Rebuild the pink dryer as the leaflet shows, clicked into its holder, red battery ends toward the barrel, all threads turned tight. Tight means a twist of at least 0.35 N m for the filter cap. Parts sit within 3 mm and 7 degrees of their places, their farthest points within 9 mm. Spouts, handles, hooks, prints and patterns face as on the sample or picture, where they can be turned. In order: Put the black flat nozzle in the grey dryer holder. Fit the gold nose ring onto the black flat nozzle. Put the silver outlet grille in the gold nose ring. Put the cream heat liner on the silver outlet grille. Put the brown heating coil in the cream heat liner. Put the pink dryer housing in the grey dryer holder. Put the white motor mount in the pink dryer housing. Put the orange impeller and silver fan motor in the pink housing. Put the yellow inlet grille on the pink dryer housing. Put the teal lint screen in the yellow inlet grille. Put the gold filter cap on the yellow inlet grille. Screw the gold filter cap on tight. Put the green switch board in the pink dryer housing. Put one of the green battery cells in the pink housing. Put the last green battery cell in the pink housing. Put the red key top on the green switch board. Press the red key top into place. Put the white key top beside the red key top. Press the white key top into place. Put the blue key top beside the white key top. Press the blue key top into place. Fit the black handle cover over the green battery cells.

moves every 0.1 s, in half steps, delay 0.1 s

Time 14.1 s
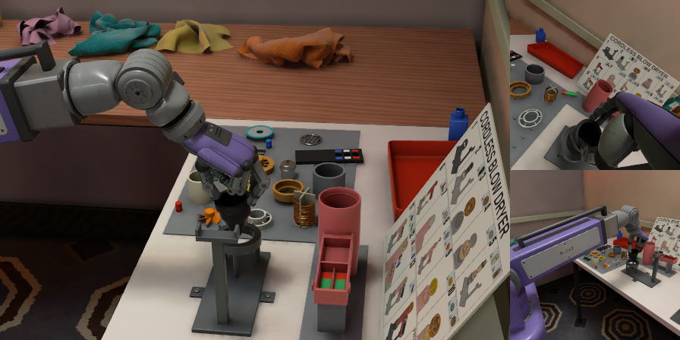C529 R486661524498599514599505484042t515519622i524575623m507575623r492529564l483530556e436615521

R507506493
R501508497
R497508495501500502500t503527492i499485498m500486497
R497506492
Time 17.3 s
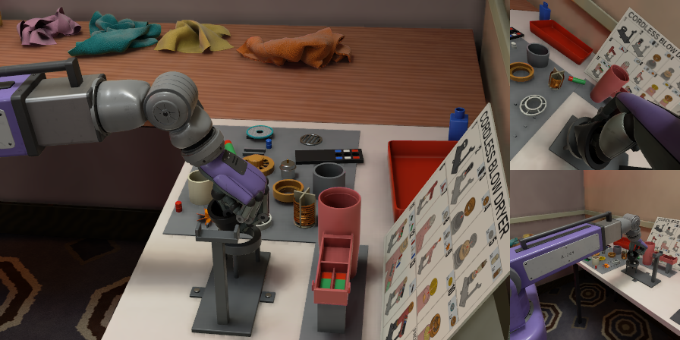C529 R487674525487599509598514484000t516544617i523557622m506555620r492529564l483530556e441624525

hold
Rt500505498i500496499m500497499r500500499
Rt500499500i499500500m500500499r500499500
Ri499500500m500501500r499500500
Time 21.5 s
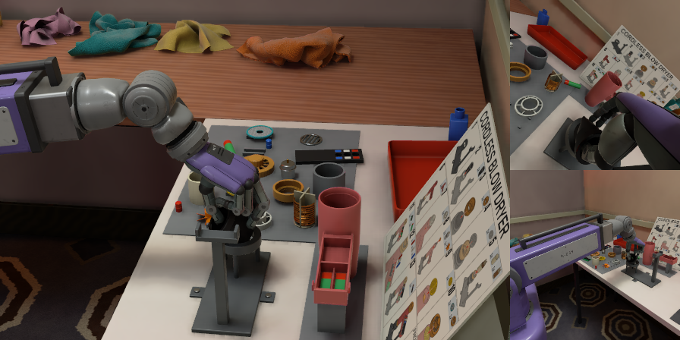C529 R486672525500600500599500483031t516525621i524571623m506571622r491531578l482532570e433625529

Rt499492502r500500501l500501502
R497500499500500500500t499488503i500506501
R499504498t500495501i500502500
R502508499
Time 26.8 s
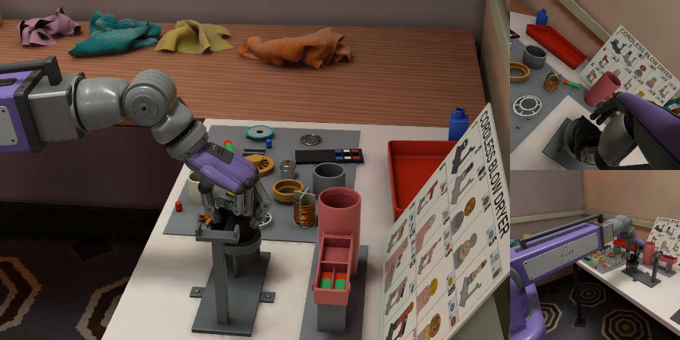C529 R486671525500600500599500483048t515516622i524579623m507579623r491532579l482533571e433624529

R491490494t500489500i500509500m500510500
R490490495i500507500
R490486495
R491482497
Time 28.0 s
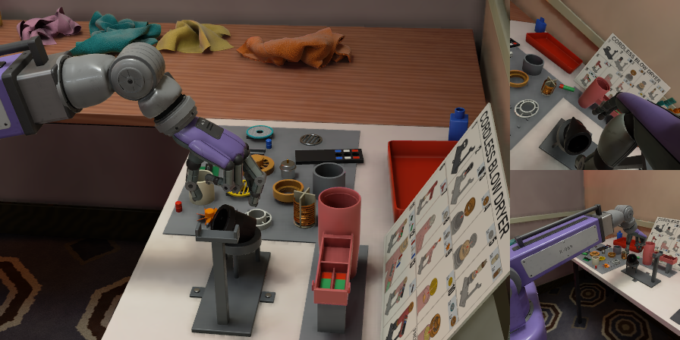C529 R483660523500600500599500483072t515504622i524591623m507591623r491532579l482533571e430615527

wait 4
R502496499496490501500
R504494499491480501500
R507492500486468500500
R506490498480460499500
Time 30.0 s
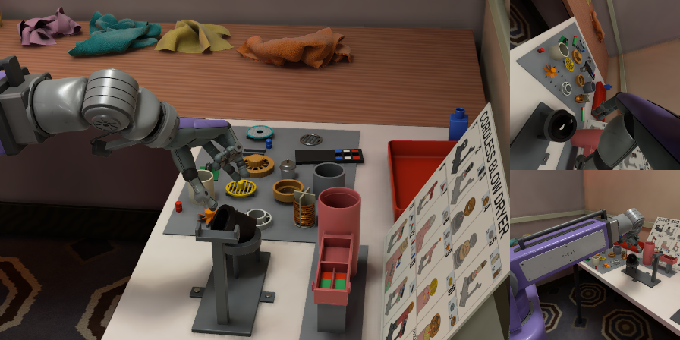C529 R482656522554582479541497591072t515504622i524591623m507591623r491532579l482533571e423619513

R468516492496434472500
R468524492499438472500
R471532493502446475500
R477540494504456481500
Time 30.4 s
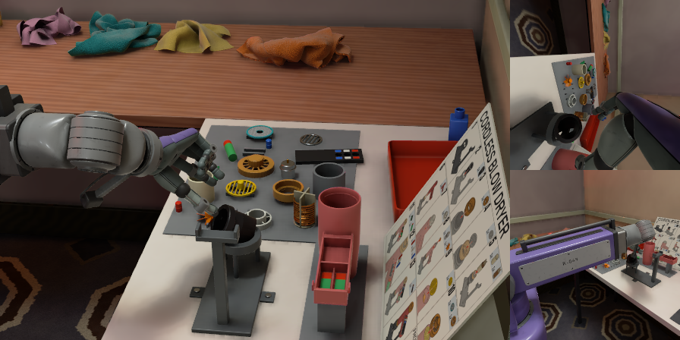C529 R477659522573568505497496600072t515504622i524591623m507591623r491532579l482533571e420626502

R485542495502470489500
R492536498501484494500
R494520499
R497508499
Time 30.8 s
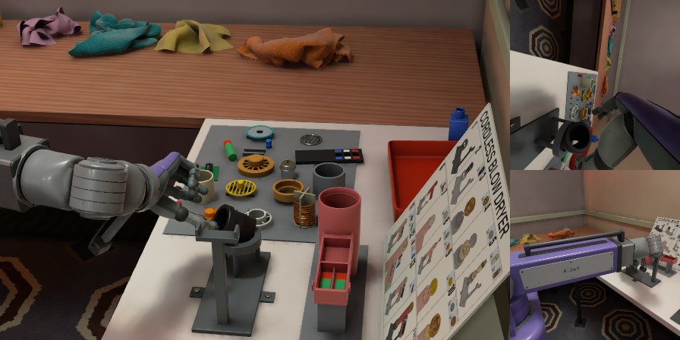C529 R474666522577560523475496597072t515504622i524591623m507591623r491532579l482533571e422635495

hold
hold
hold
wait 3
R504504499501500497500
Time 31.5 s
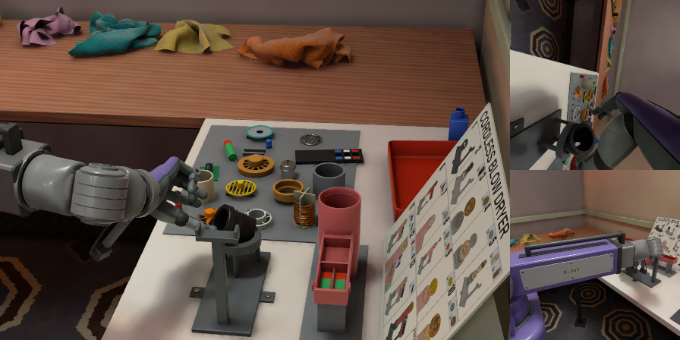C529 R474667522577560523474496597072t515504622i524591623m507591623r491532579l482533571e422636495

R513512501502500496500
R517516501501500494500
R516514502
R513510501501500497500
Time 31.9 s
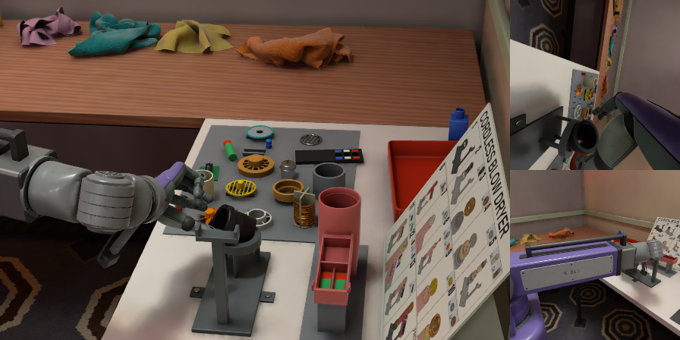C529 R476670522578558523474496597072t515504622i524591623m507591623r491532579l482533571e423638495

R509508503
R509506503
R507504503
R506502501
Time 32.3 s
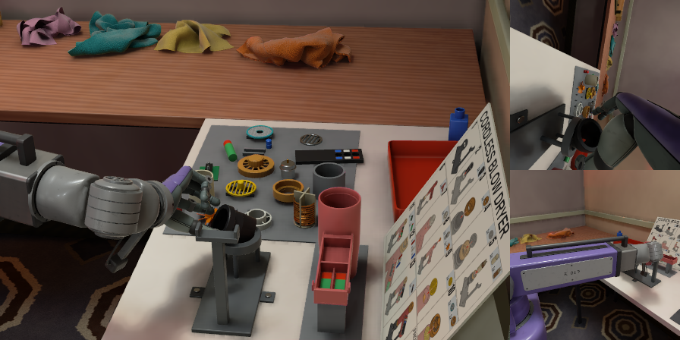C529 R479672523579557524474496596072t515504622i524591623m507591623r491532579l482533571e426640495

hold
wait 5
R499502498t500505499i500497500m500496500
R501502497t500506499i500495500m500495500
Rt500505500i500494500m500495500
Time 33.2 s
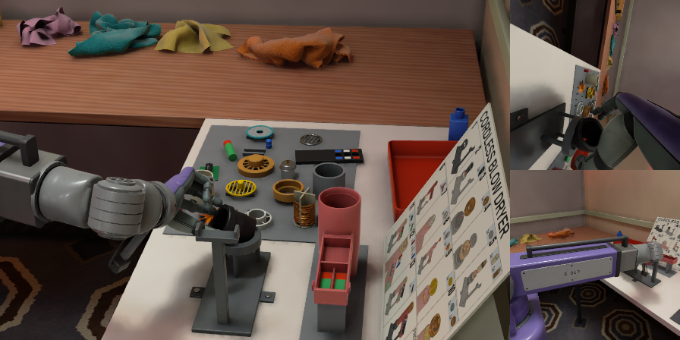C529 R479672523579557524474496597068t515506622i524589623m507589623r491532579l482533571e426641495

R500500500500502500500t500503500i500493500m500495500
Ri500492500m500495500
Rt500502500i500492500m500495500
Rt500502500i500494500m500495500
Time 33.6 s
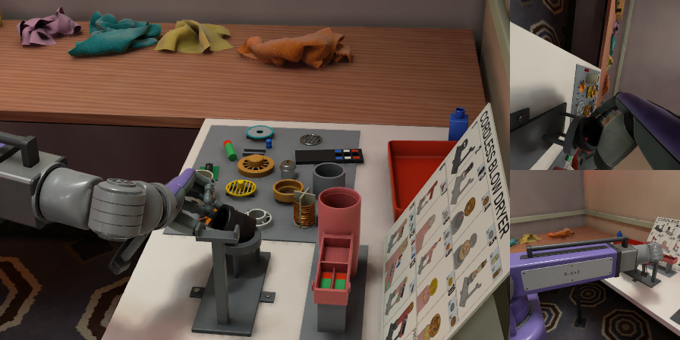C529 R480673523579557523475496597056t515510622i524581623m507583623r491532579l482533571e426641495

Rt500503500i500495500m500495500
Rt500499500i499500500m500495500
R499498498i500501500m500498500
Rt500510499i499495500m500496499r500499498l501500499
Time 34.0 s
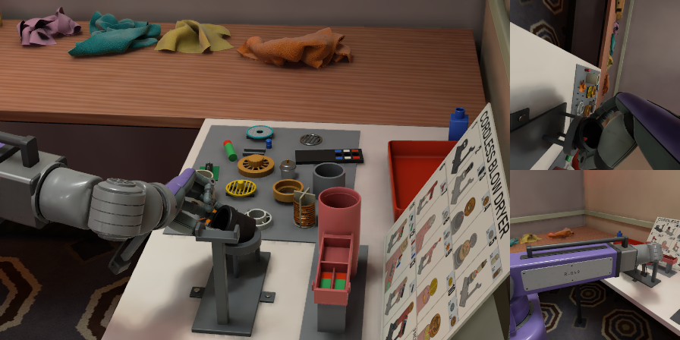C529 R480673523579557523475496597053t516510622i524578623m506578623r491532579l482533571e426641495

R499498498503500501500t501521497i499490499m500492498r500499496l501499496
Rt501527495i499487499m499489497l502499496
Rm499488497r500499496l502499496
Rt501526494i499485498m500486496r500499496l502499496
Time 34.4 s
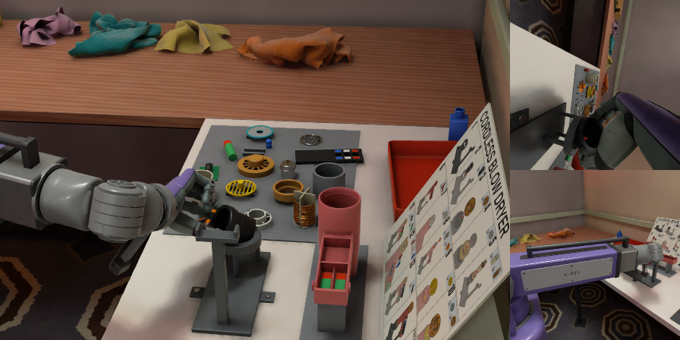C529 R480672523579557524475494597049t516514622i524577623m506578623r492531575l483532566e426641495

Rt501525494r500499496l501499496
Rr500499496l501499496
Ri498486498r500499496l501499496
hold
Rm499486497r500499496l500500498
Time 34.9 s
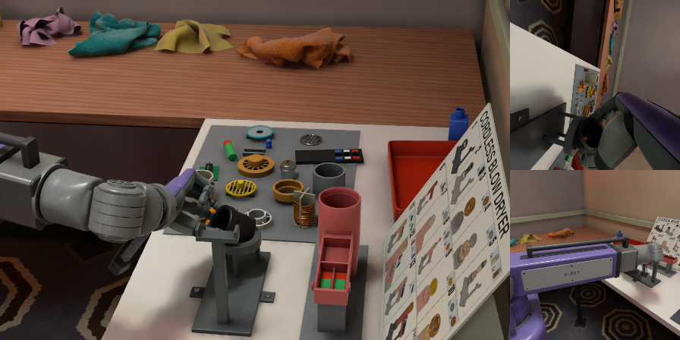C529 R480672523579557524475494597049t515514622i524576623m507578623r492529570l484530560e426641495

hold
Rr500499496l500501499
hold
Rr500500496l500501499
R497496499
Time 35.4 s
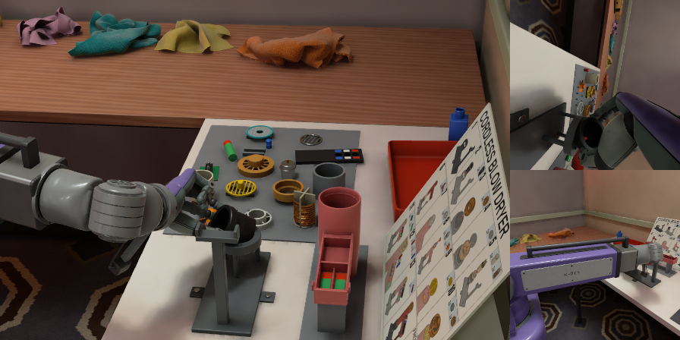C529 R480672523579557524475494597048t515514622i524576623m506578623r492528567l484531558e426641495

R494494499
R493488497
R491484497
R491476497
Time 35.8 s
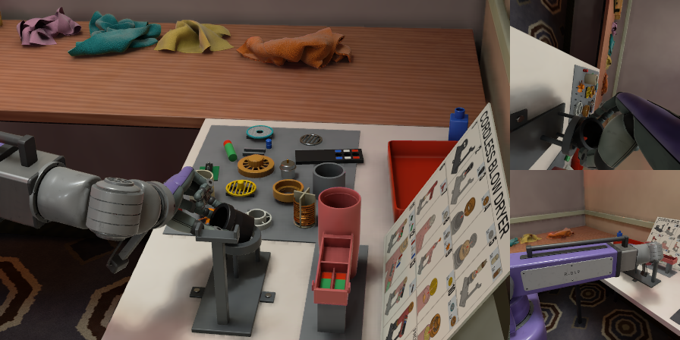C529 R479671523579557524475494597048t515514622i524576623m506578623r492528565l483531557e426640495

R491470497
R493468497
R497470499
R500468500500502500500
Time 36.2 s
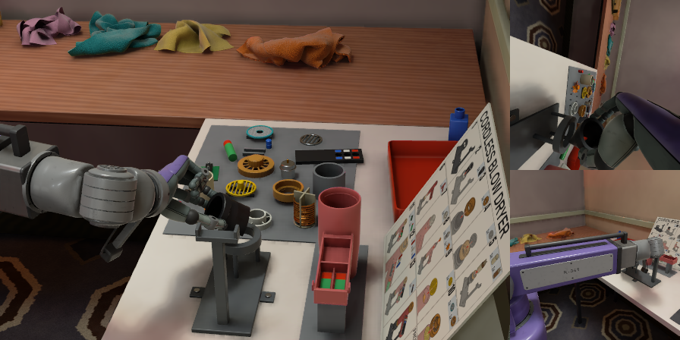C529 R477666522578557524475494597048t515514622i524576623m506578623r492528565l483531557e424636495

R500462500500506500500
R504460502499516506500
R511458502498530511500
R518462505497544517500
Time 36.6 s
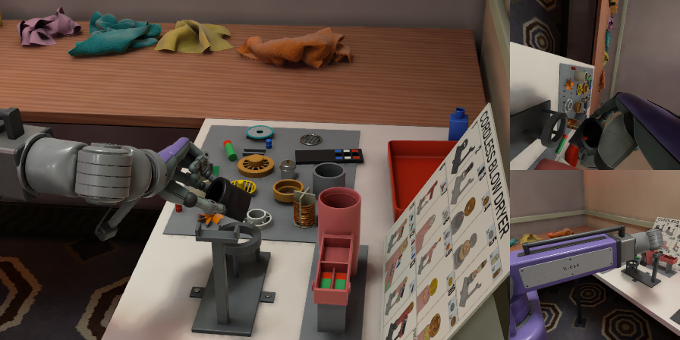C529 R478659522578560517482495598048t515514622i524576623m506578623r492528565l483531557e424630496

R520470506495556522500
R523478506498562525500
R523484506503566527500
R522490505505568526500
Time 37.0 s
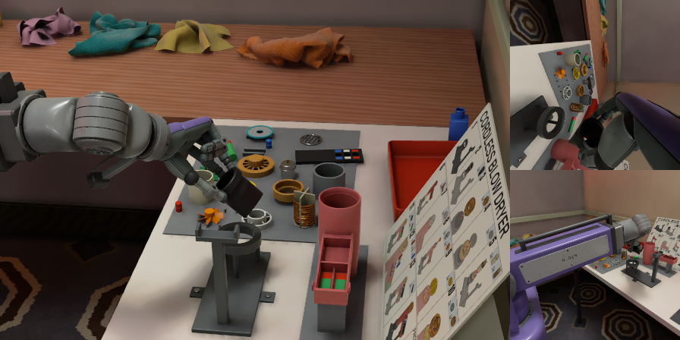C529 R483654522568572488521497598048t515514622i524576623m506578623r492528565l483531557e422621507

R522492505506570524500
R521496503509570525500
R521498503513568523500
R518500502516568521500
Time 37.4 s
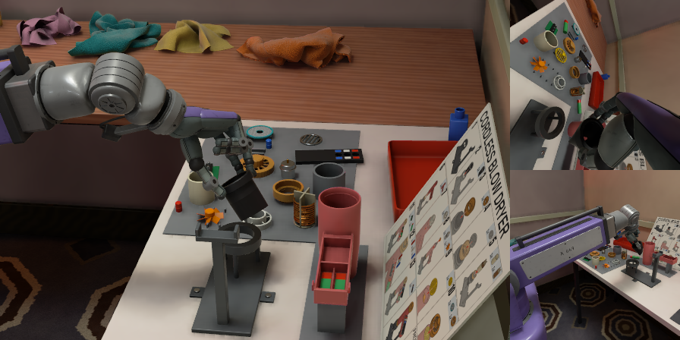C529 R487654522539585465568500574048t515514622i524576623m506578623r492528565l483531557e426615522

R516502502518566520500
R512504500521566517500
R511504498523568516500
R509504499525568512500
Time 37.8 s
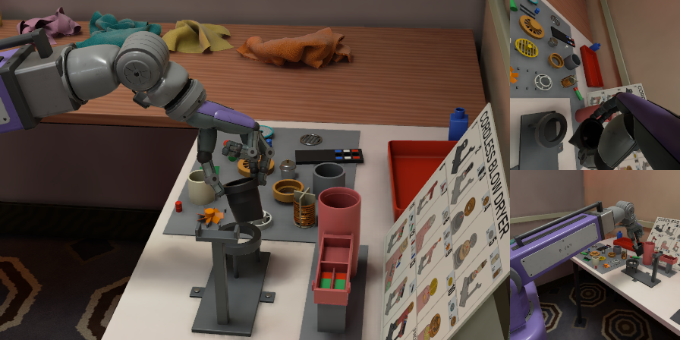C529 R489655523511593466593502537048t515514622i524576623m506578623r492528565l483531557e434612529

R508506497525568510500
R503508498526568507500
R499508496527568504500
R498510497529566500500
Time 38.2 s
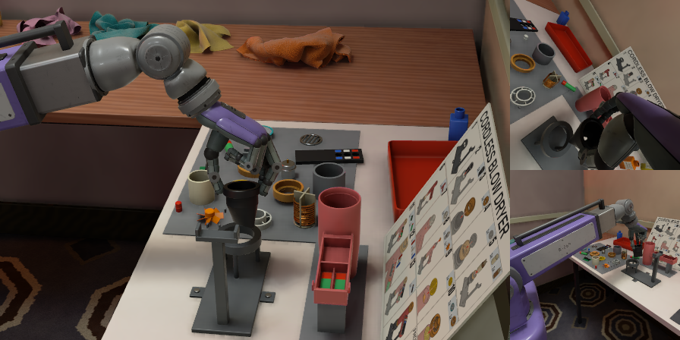C529 R489657523494598480600505497048t515514622i524576623m506578623r492528565l483531557e439611532

R495510496529566497500
R493512497527566494500
R489512498524564494500
R489510498522558490500
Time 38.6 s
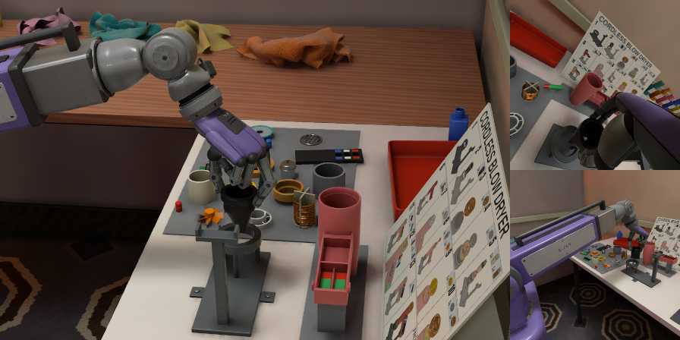C529 R488659523492600502589508454048t515514622i524576623m506578623r492528565l483531557e441612533

R487508499518550491500
R490506499513538491500
R492504498510528493500
R494502499507518496500
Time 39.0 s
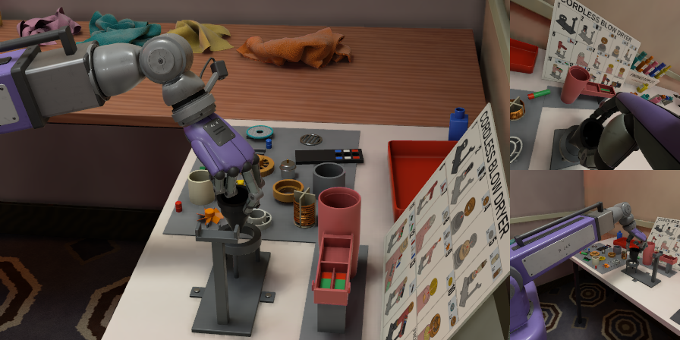C529 R487661524502599516569510428048t515514622i524576623m506578623r492528565l483531557e439615534

R496500498
hold
hold
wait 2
R497498499500502500500
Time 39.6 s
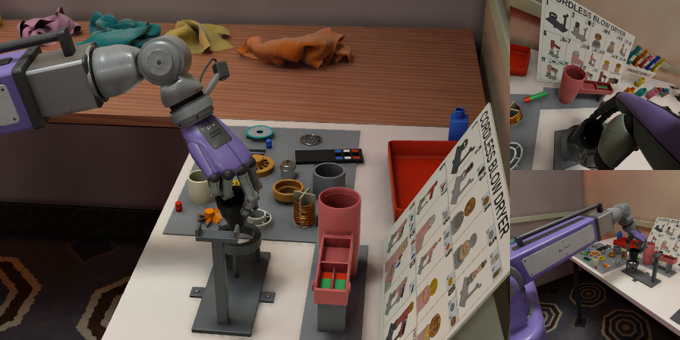C529 R486662524503598517567511426048t515514622i524576623m506578623r492528565l483531557e439615534

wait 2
R499498498
hold
R499500498500498500500
R500504500500496500500t500525494i498485498m501487497r500501498
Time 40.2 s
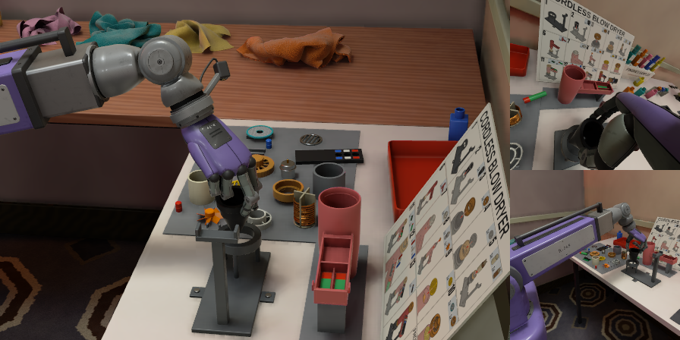C529 R486662524503598517566511426048t515514622i524576623m506578623r492528565l483531557e439615535

R501508502500494500500
R501510502500494500500
R500510500
R499510498
